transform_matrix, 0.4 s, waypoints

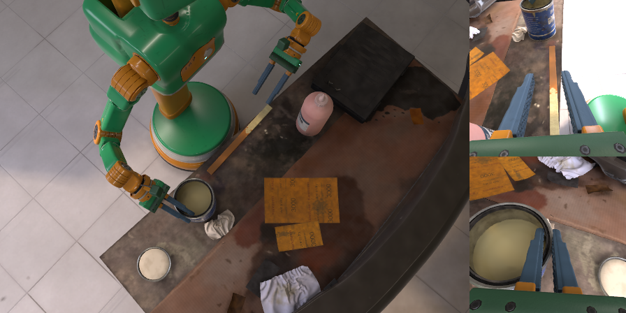R 376 -330 111, 79 16 -60, 21 -98 1, 10. L 310 67 165, 7 -86 -51, -100 -5 -5, 38. Camera 562 -330 1223, -18 19 -97, 75 66 -1
right matrix: 0.581 0.213 0.786 0.376 0.136 -0.977 0.164 -0.330 0.802 0.011 -0.597 0.111; gripper: 0.010
left matrix: -0.017 -0.998 0.065 0.310 -0.508 -0.047 -0.860 0.067 0.861 -0.048 -0.506 0.165; gripper: 0.038

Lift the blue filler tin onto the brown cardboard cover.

right matrix: 0.575 0.223 0.787 0.397 0.134 -0.975 0.178 -0.274 0.807 0.003 -0.591 0.110; gripper: 0.000
left matrix: 0.338 -0.941 -0.030 0.325 -0.731 -0.242 -0.638 0.036 0.593 0.238 -0.769 0.177
